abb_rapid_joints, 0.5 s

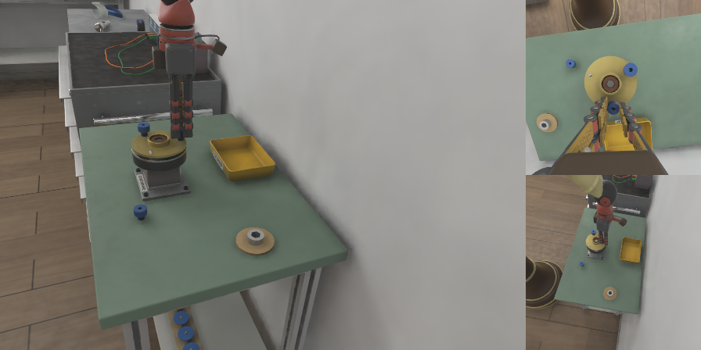R joints -21 38 28 68 0 46 -166, 675 254 139, 0 0 -100, -12 99 0, 22. Torso joints 411. Camera 662 -508 507, 22 81 -54, 97 -21 9
MoveAbsJ [-21.5,37.6,27.7,68.0,0.1,46.4,-165.6], vmax, fine, tool0;
g_MoveTo 22.1;
Set_torso [410.7];

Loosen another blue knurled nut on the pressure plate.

MoveAbsJ [-21.5,37.7,27.7,67.9,0.0,46.6,-165.7], vmax, fine, tool0;
g_MoveTo 34.3;
